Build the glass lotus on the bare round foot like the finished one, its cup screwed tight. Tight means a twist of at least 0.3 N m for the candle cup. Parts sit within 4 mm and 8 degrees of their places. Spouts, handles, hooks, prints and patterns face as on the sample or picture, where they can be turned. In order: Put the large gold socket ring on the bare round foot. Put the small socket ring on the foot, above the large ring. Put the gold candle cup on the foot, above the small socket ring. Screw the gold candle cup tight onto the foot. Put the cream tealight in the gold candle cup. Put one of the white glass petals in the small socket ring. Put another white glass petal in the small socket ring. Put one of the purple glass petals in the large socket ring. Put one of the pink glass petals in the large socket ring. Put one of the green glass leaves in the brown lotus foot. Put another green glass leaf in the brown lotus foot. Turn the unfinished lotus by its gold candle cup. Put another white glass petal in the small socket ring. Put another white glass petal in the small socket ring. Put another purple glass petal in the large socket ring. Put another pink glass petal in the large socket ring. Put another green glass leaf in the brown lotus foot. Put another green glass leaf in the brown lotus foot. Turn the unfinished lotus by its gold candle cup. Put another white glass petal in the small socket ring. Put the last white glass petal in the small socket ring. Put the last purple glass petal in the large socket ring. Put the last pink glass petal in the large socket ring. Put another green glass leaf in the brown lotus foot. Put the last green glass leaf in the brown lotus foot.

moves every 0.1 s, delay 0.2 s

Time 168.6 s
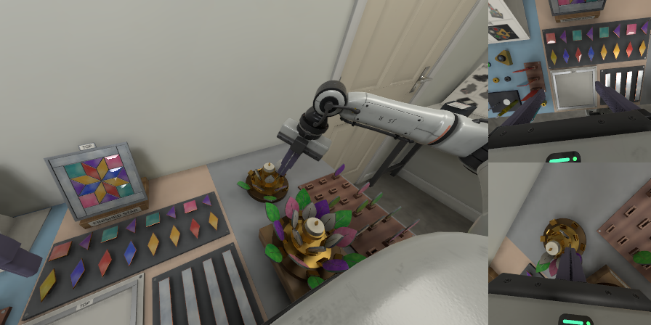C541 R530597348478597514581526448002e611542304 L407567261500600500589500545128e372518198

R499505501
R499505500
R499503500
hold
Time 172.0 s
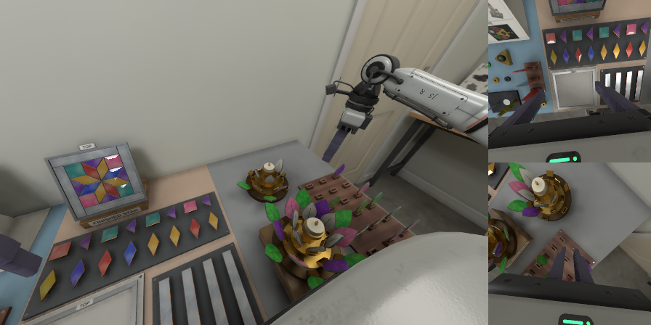C541 R574589358485599497530508595020e618538296 L407567261500600500589500545128e372518198

R530508510505458502500
R529510509504461503500
R525515507503470502500
R519518506502480501500
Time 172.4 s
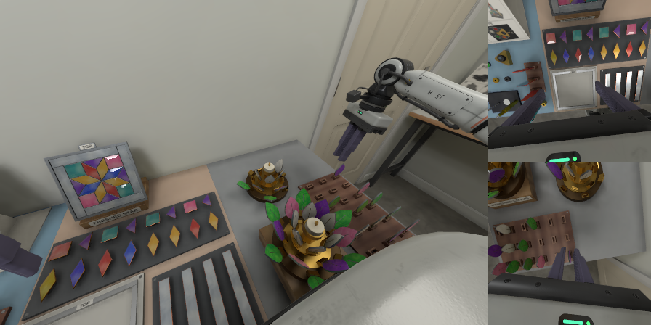C541 R587593362484598493472502596020e619539295 L407567261500600500589500545128e372518198

R509522503501490500500
R500524500501497500500
R497522498
R497516499
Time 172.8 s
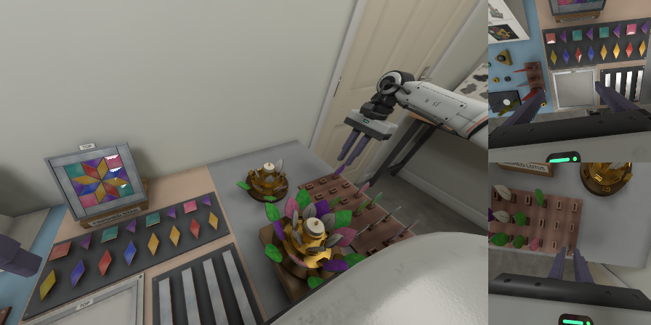C541 R590601363484598493460500591020e619540295 L407567261500600500589500545128e372518198

R498509500
hold
hold
hold
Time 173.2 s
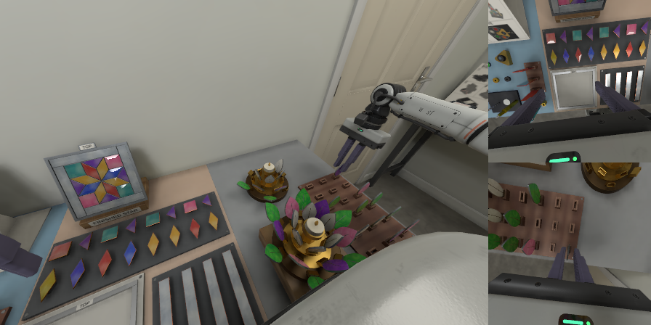C541 R590606363484598493460500592020e619540295 L407567261500600500589500545128e372518198

R501500500500500500480
hold
hold
hold
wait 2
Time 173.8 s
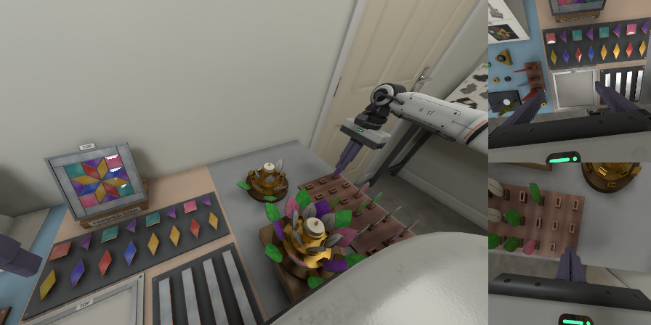C541 R590606363484598493460500592002e619540295 L407567261500600500589500545128e372518198

R499495500
R499487500
R496482501500501500500
R488480503498504499500
R477481506495510498500e485501520 Le500500500
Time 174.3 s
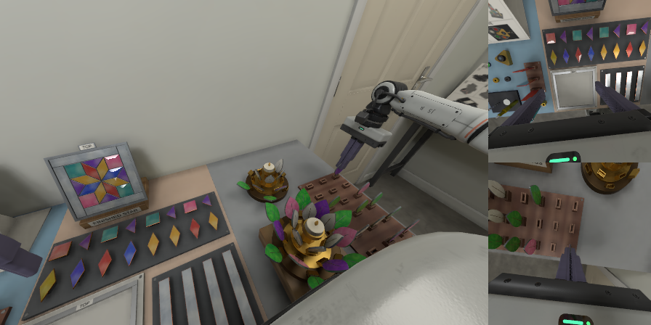C541 R590602363484598493460500592002e619540295 L407567261500600500589500545128e372518198

R465485509491518497500e475503531
R455488512487524497500e465504537
R449492512485527498500
R447494513485529499500
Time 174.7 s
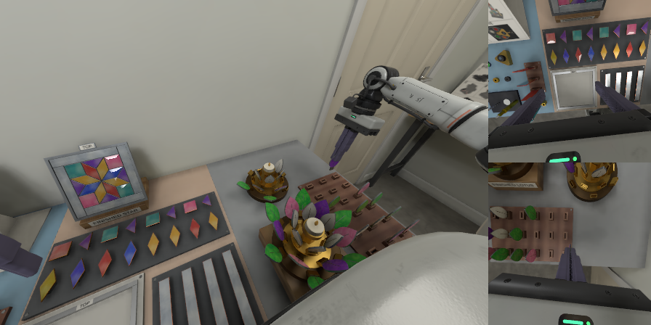C541 R575594366485597484484514598002e608541307 L407567261500600500589500545128e372518198

R446495513485529501500
R444497512485529503500
R444500511486529504500
R450505509489525505500
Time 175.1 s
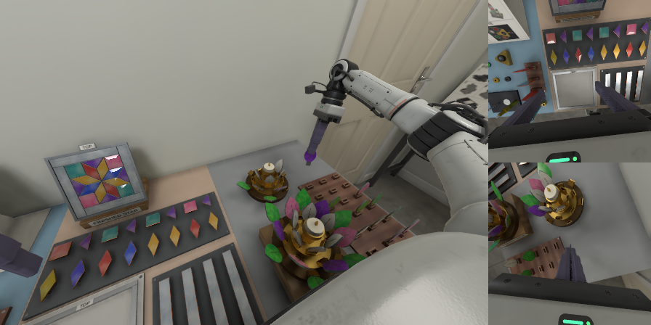C541 R554592371476593471520534592002e589542321 L407567261500600500589500545128e372518198

R459509505493518504500
R471512500496511503500
R484513497
R494511496
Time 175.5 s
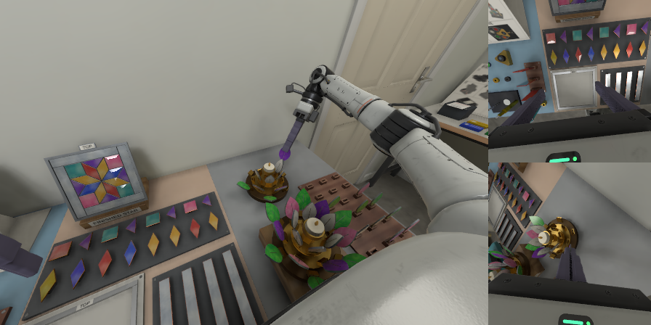C541 R534595374461586468545549575002e581546324 L407567261500600500589500545128e372518198

R498505498500500501500
hold
hold
R501500499
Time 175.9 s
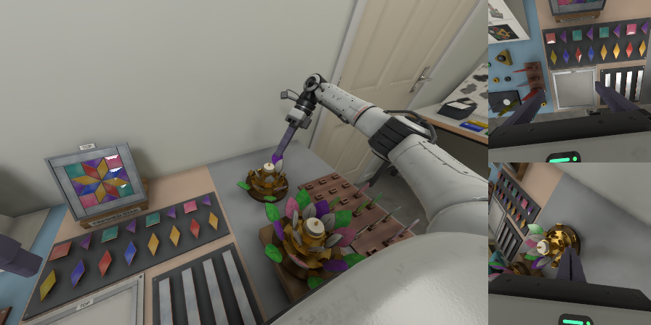C541 R531598373459585468546550573002e582547323 L407567261500600500589500545128e372518198

R502502499500500499500
R501503498
R500504498
R499504498
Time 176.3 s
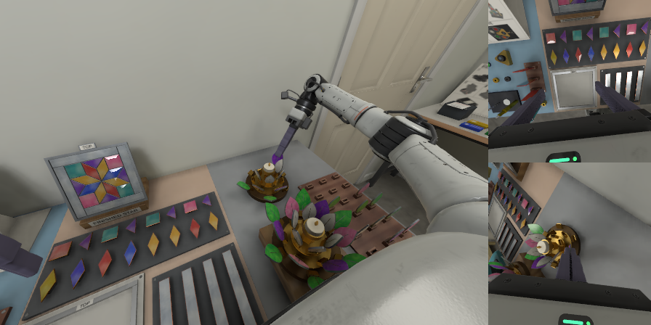C541 R532599373459585468547550573002e582548323 L407567261500600500589500545128e372518198

R498504498
R498504498
R499504498
R499504498
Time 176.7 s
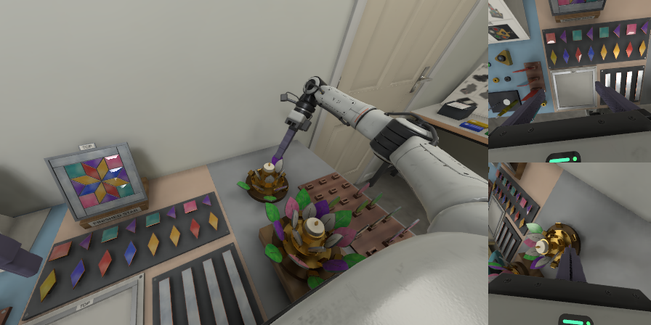C541 R531601372459586468547550573002e583549322 L407567261500600500589500545128e372518198

R499504498
R499504498
R499504498
R499503499
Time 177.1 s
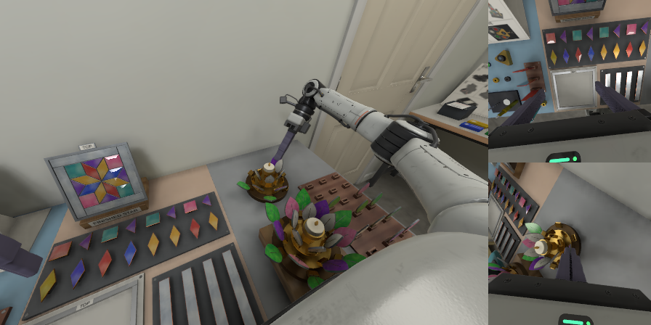C541 R531602371459586468547550573002e584550322 L407567261500600500589500545128e372518198

hold
hold
R500502499499500500515
hold
R499502499500500500500
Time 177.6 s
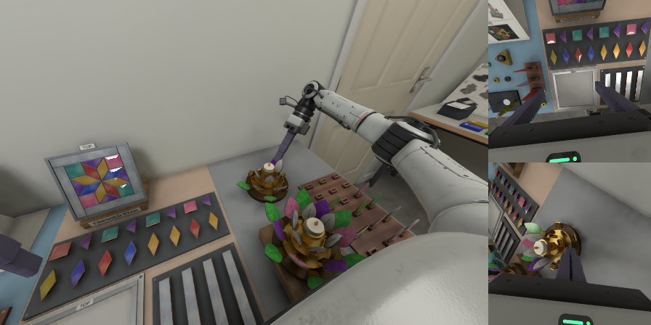C541 R530603371459585468547550573002e584550322 L407567261500600500589500545128e372518198

hold
R500500500
hold
R502496502
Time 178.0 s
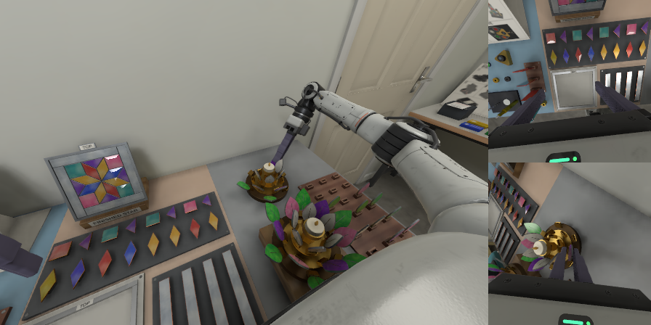C541 R530604370459585468547550573017e584550322 L407567261500600500589500545128e372518198

R505489504
R508483506
R512480506
R518480502501497499503
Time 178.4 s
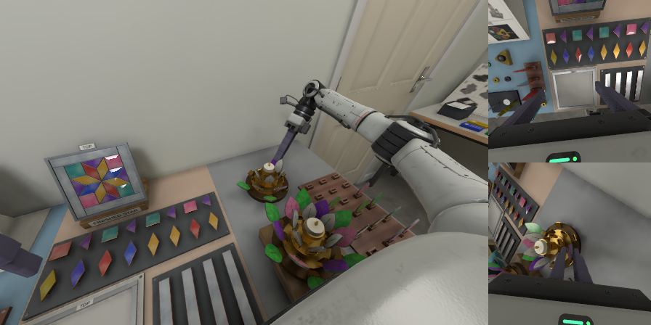C541 R532600372459585468547550573017e583548322 L407567261500600500589500545128e372518198

R527484495502494497500
R537488486504488495500
R545492479507481493500
R550495476509477492500
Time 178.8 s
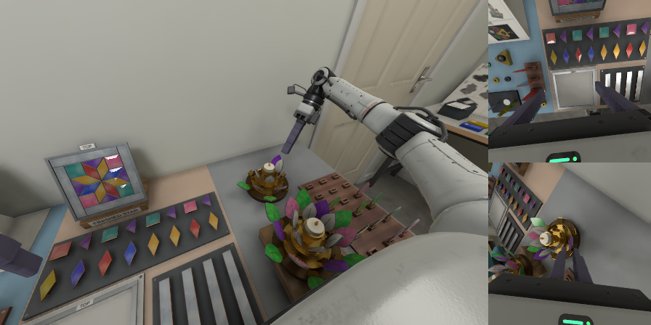C541 R541593371463587467543547577017e588544321 L407567261500600500589500545128e372518198

R551497474510475492500
R551498473511475493500
R549499474511475494500
R548500474511476496500
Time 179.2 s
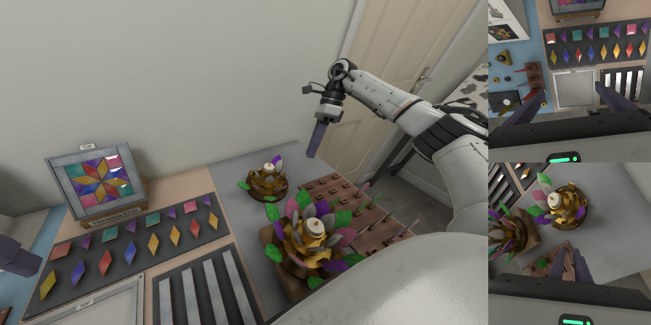C541 R563591360485595472518530594020e605542310 L407567261500600500589500545128e372518198

R548502474512476497500
R547504474512476498500
R544506476511476499500
R538509479509481500500
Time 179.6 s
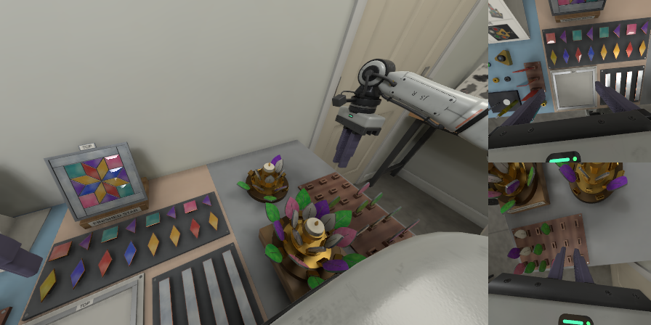C541 R584591349498599488484512598020e623536289 L407567261500600500589500545128e372518198

R529513483506488500500e514490461
R519518489503494500500
R508523495
R503523498
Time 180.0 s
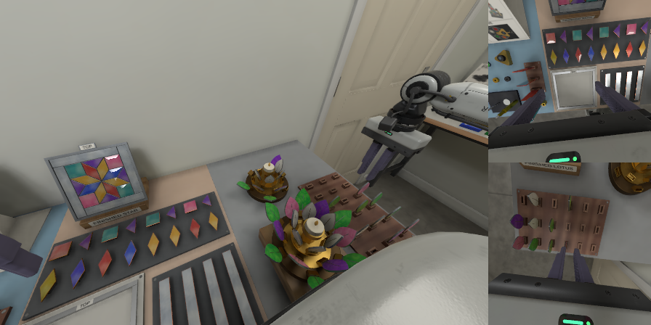C541 R599596341500600500460500592020e630531271 L407567261500600500589500545128e372518198

R500520500
R500513501
hold
R500501500
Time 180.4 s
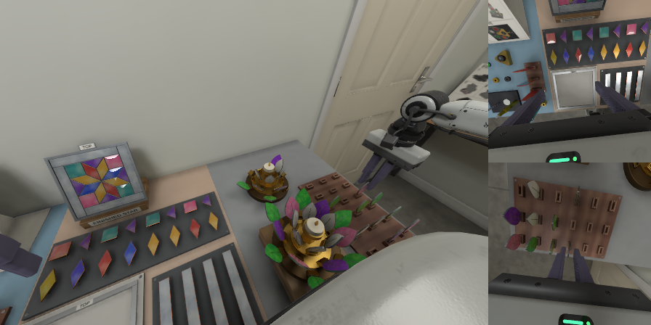C541 R600605340500600500459500591020e630531271 L407567261500600500589500545128e372518198

hold
hold
R500500500500500500480
hold
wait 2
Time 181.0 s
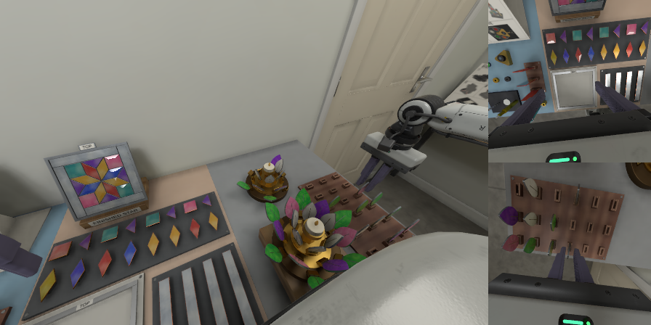C541 R600606340500600500460500591018e630531271 L407567261500600500589500545128e372518198

hold
hold
R500496500
R500488500
R496482500499503500500
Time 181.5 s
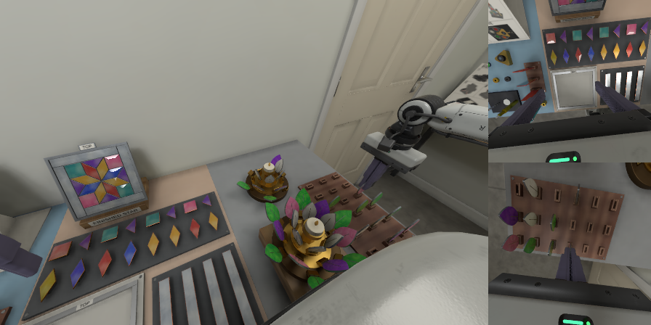C541 R600605340500600500460500591002e630530271 L407567261500600500589500545128e372518198

R489479502498508500500
R481482504495517499500
R475486505493527498500
R470490506491534499500
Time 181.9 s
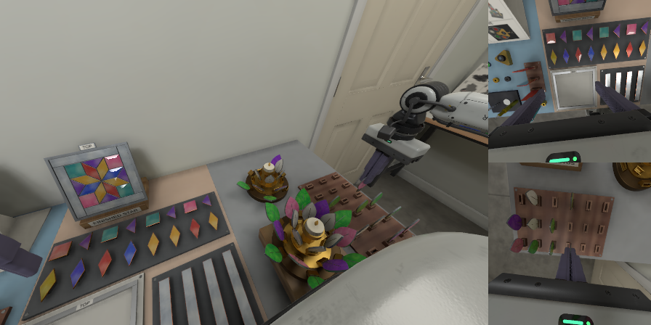C541 R596597341501600497472503596002e628532276 L407567261500600500589500545128e372518198

R467492506490539500500
R465494506490541501500
R463496507490541503500
R463497507491540505500
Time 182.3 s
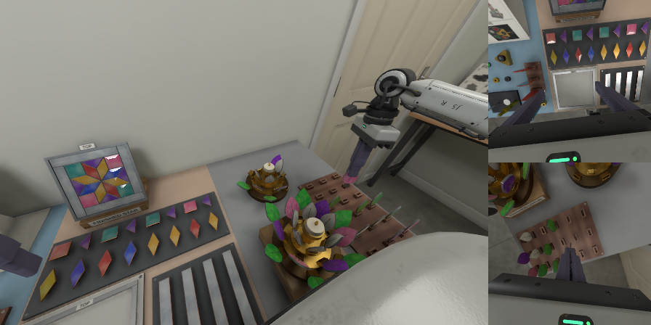C541 R582593343495598483527518595002e622537290 L407567261500600500589500545128e372518198

R463498508492540506500
R463498509493540507500
R463499510494540508500
R464500510495539509500
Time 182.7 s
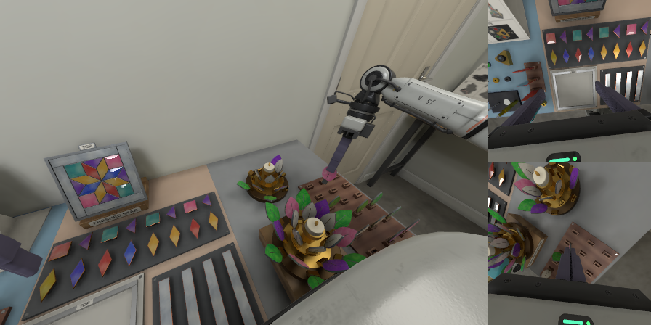C541 R566592347475594479573533560002e618539296 L407567261500600500589500545128e372518198

R465501511497538509500
R466504511498534509500
R468508510499528508500
R475512507500519505500
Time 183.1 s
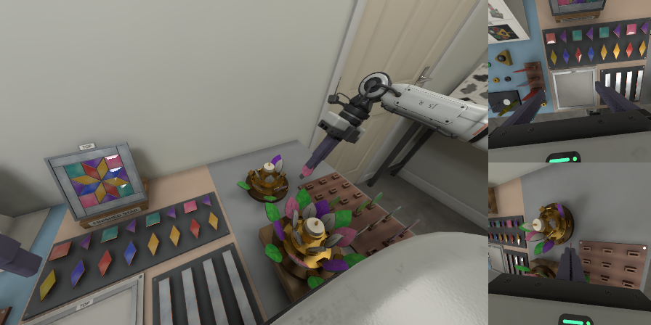C541 R550593352455589494588546512002e621538293 L407567261500600500589500545128e372518198

R484513503500509502500
R491510501
hold
hold
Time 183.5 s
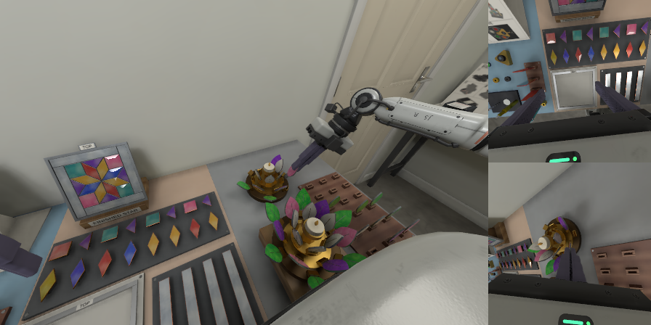C541 R542598353450587502587550496002e621539292 L407567261500600500589500545128e372518198

hold
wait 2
R500502500
R500504501501499501500
R499504501
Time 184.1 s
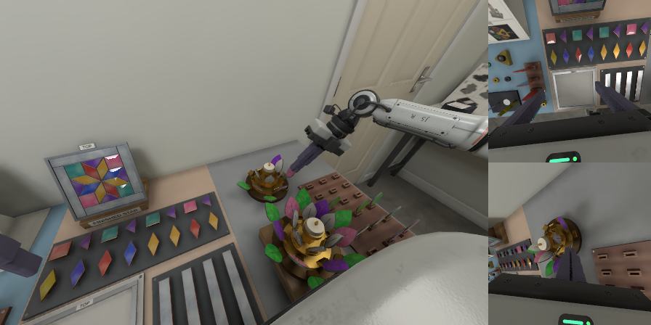C541 R542598353450587502587550496002e621539292 L407567261500600500589500545128e372518198

R499504500500500500500
R498504500
R497504500
R497504500
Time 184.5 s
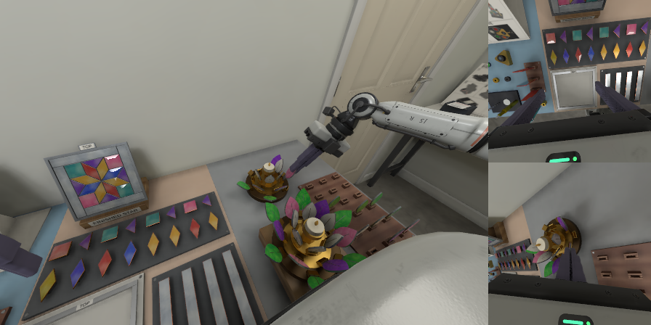C541 R541600354450587502586550497002e621539293 L407567261500600500589500545128e372518198

R498504500
R498504500
R498504500
R497504500
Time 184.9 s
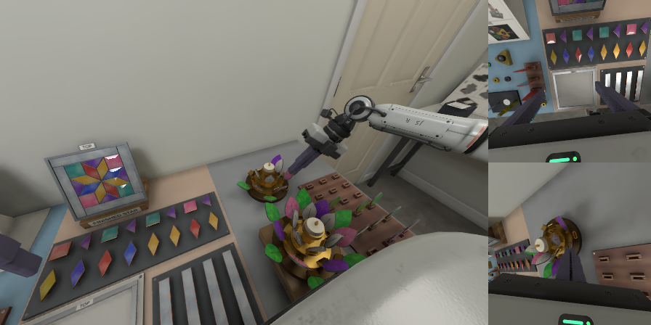C541 R540602354450587502586550497002e620540293 L407567261500600500589500545128e372518198

R498504500
hold
R499503500
hold
